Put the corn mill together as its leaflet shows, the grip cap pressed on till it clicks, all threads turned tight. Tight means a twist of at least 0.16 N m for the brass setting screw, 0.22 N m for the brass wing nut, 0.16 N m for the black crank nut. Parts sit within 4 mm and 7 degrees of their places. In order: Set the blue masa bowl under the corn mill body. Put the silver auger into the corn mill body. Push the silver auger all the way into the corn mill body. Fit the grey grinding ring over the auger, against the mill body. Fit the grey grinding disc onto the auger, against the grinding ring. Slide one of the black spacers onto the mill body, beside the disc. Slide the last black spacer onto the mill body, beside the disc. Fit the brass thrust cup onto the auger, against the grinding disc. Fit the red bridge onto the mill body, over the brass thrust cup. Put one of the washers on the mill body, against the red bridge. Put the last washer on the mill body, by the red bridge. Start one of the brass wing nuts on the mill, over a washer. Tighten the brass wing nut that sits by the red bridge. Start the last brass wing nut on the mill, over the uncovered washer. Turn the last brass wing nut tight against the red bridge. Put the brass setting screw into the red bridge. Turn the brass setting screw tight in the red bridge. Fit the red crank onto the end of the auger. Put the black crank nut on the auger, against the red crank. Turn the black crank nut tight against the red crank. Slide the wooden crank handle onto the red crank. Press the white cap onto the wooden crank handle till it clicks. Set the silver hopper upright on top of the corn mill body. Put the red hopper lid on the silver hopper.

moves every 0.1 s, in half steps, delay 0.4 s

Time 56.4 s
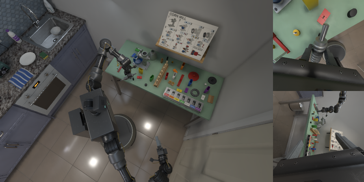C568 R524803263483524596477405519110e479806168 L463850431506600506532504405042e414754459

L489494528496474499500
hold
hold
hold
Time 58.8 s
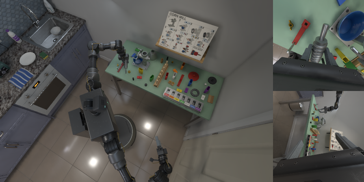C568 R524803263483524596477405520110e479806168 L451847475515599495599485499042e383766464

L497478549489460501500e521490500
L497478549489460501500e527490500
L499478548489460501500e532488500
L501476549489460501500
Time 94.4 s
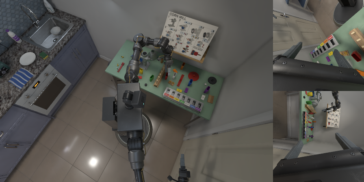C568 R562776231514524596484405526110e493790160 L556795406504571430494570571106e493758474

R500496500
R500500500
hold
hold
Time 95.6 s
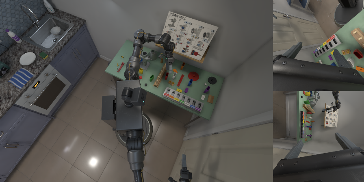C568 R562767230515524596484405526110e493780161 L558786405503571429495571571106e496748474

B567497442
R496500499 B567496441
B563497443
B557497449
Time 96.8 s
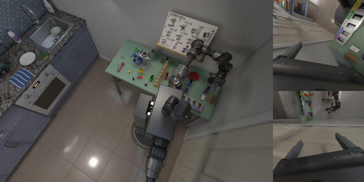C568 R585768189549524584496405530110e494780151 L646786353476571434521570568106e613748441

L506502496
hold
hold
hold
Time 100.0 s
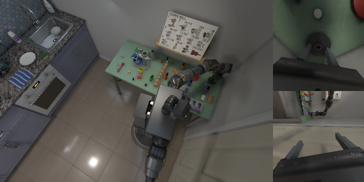C568 R585768190549524584495405530110e493780151 L697868423499600500473500596048e642770409

L504534499
L503532499
L500514500
hold
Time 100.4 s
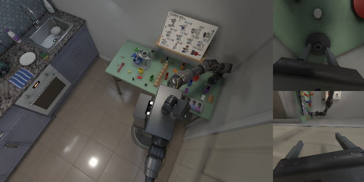C568 R584768190549524584495405530110e493780151 L696868423500600500473500596048e642770409

hold
L499500502
L502500501498500499460
L502500501498500499460
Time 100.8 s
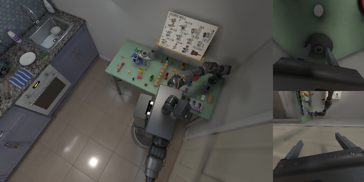C568 R584768190549524584495405530110e493780151 L697873423500600500473500596048e643774406

L500500500500500500460
L498500499500500500470
hold
hold
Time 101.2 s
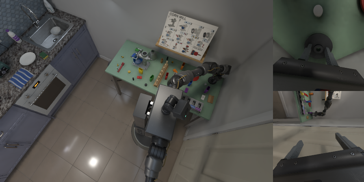C568 R584768190549524584495405530110e493780151 L697873423500600500473500596037e642774406

L500490500
L500472500
L500462500
hold
L498486499
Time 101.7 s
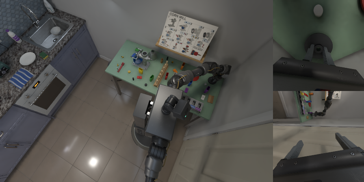C568 R584768190549524584495405530110e493780151 L697873423500600500473500596030e642774406

hold
hold
L497482497500514500500
L494468492500530500500
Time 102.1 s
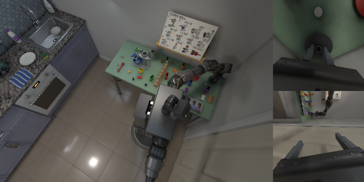C568 R584768190549524584495405530110e493780151 L697868423500600499473501596030e642770409

L492462487501540498500
L490466484500542500500
L489468482500540500500
L489470482500540500500
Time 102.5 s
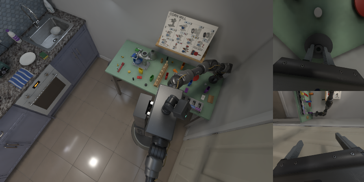C568 R585768190549524584495405530110e493780151 L697868423500600499476500597030e642769409

L488472479500542500500e487480521
L487472481500542500500e488486519
L487472481500540500500e489480515
L487472481500540500500
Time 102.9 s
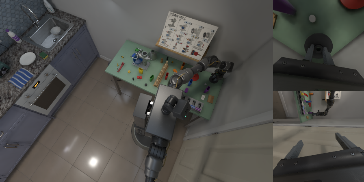C568 R584768190549524584495405530110e493780151 L695862421500600500500500600030e640762414

L486472479500542500500
L487472477500542500500
L486472479500540500500e487488513
L485472481500540500500e489490515
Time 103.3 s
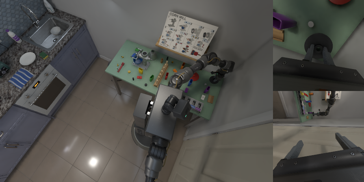C568 R584768190549524584495405530110e493780151 L693856416500600500533500595030e637758418

L485474481500540500500
L488474479500542500500
L486476479500542500500
L486472479500540500500
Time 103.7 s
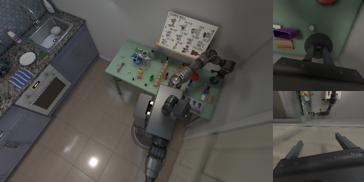C568 R584768190549524584495405530110e493780151 L690851412500600500559500581030e635754421

L483472480500540500500
L486474479500540500500
L486476479500542500500
L486474479500542500500
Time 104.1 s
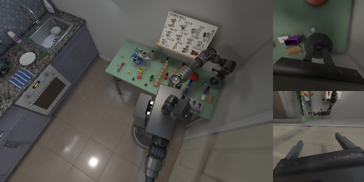C568 R584768190549524584495405530110e493780151 L688847409500600500577500564030e633752423

L485474481500542500500
L486474479500540500500
L484474478500540500500e495482503
L484474478500540500500e495482503
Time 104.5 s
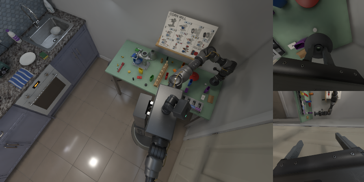C568 R584768190549524584495405530110e493780151 L685842404500600500594500535030e632749424

L484474478500542500500e495484503
L486474479500542500500e498486499
L485474481500542500500e495484503
L483476480500540500500e495484503
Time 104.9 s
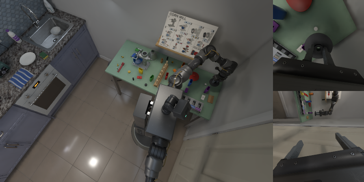C568 R584768190549524584495405530110e493780151 L682838401500600500599500511030e631746425

L483476480500540500500
L484474478500542500500
L484474478500542500500e499480496
L486474479500540500500e499478496
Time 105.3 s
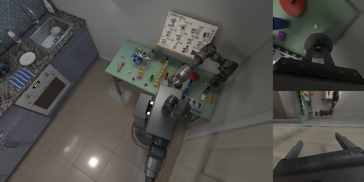C568 R584768190549524584495405530110e493780151 L679833396500600500597500477030e630743426

L484476478500540500500e499484497
L484476478500540500500e499486497
L483476480500540500500
L483474480500542500500
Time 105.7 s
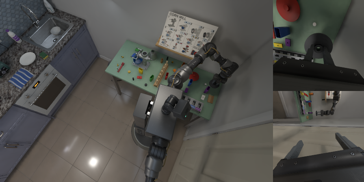C568 R584768190549524584495405530110e493780151 L676829392500600500587500450030e629740426

L484476478500542500500
L484476478500540500500
L484476478500540500500
L484474478500540500500
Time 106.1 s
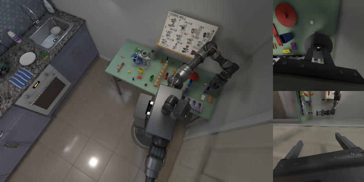C568 R584768190549524584495405530110e493780151 L673825388500600500572500430030e629737425

L486474479500542500500
L485478481500538500500e500482494
L490484486500524500500
L496492494500510500500
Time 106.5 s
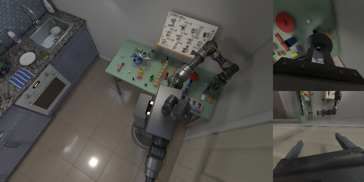C568 R584768190549524584495405530110e493780151 L669820383500600500545500411030e629735425

L498496499
hold
hold
hold
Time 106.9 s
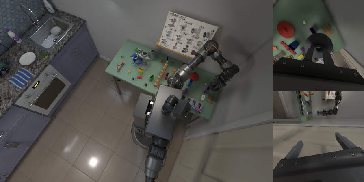C568 R584768190549524584495405530110e493780151 L667816379500600500522500402030e629732424

hold
L496496499
hold
L497496501
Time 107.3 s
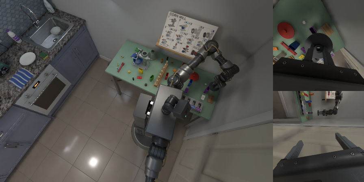C568 R584768190549524584495405530110e493780151 L667816379500600500521500402030e629732424

hold
hold
hold
L493488489500516500500
L487480481500532500500
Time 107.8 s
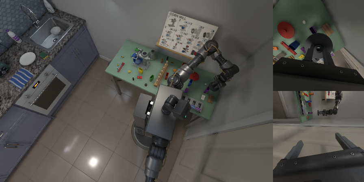C568 R584768190549524584495405530110e493780151 L666816379500600500521500402030e628732424

L484474478500542500500
L484474478500542500500
L484476478500542500500
L484478478500542500500
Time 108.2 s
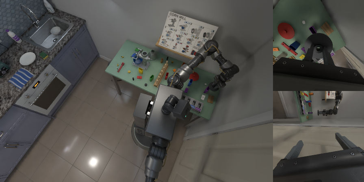C568 R584768190549524584495405530110e493780151 L666815378500600500514500401030e628732424

L484478478500540500500e501480490
L484476478500540500500e499476489
L484474478500542500500e499468485
L484476478500542500500e497464484
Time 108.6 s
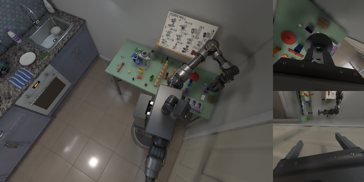C568 R584768190549524584495405530110e493780151 L662811374500600500484500401030e629729423

L485476476500542500500e498470487
L484478478500540500500e499480489
L484476478500540500500e499482489
L484476478500540500500e500480487
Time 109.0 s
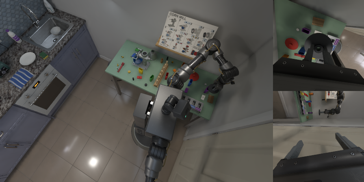C568 R584768190549524584495405530110e493780151 L659807370500600500456500410030e629725421

L485476476500542500500e502484488
L485476476500542500500e502482488
L484478478500540500500e500482487
L485478476500540500500e500480487
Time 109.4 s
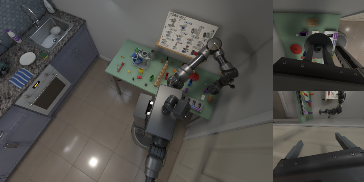C568 R584768190549524584495405530110e493780151 L656803365500600500432500426030e629720418

L485478476500542500500e500480485
L487476477500542500500e499478485
L486478479500540500500e498482487
L485478476500540500500e499482485
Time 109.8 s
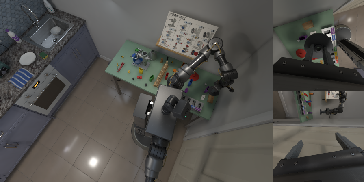C568 R584768190549524584495405530110e493780151 L653799361500600500414500449030e629717415

L485478476500542500500e500482485
L484478478500542500500e499480485
L484478478500540500500e499480485
L487478477500540500500e499482485
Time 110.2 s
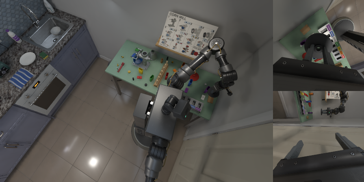C568 R584768190549524584495405530110e493780151 L651795356500600500403500476030e629713412

L485476474500542500500e499482483
L485478476500542500500e497482482
L485478476500540500500e497480482
L487478477500540500500e497480482
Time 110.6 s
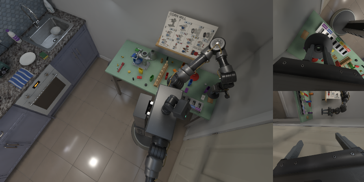C568 R584768190549524584495405530110e493780151 L648792352500600500400500501030e629709409

L487478475500540500500e497480482
L487478475500542500500e498482480
L485478474500542500500e498482480
L485478474500542500500e497482482
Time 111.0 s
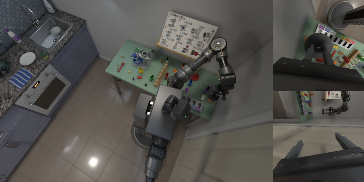C568 R584768190549524584495405530110e493780151 L645787346500600500406500533030e629706405

L485480476500540500500e496482480
L487478477500540500500e495482482
L487478475500540500500e496482480
L487478475500542500500e496482480
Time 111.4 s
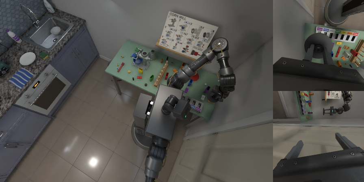C568 R584768190549524584495405530110e493780151 L642784341501600500420500559030e628702402

L487480475500542500500e496482480
L487480475500540500500e496482480
L487480475500540500500e495482477
L489480475500538500500e494484479
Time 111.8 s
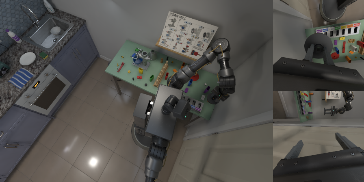C568 R584768190549524584495405530110e493780151 L639780336500600500440500580030e628699397

L493486483500526500500e496490486
Le497496495
hold
hold
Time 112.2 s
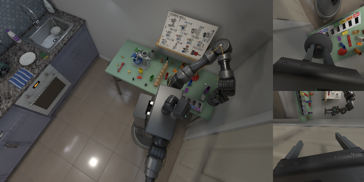C568 R584768190549524584495405530110e493780151 L637777332500600500462500592030e627695393

hold
hold
hold
B495500506
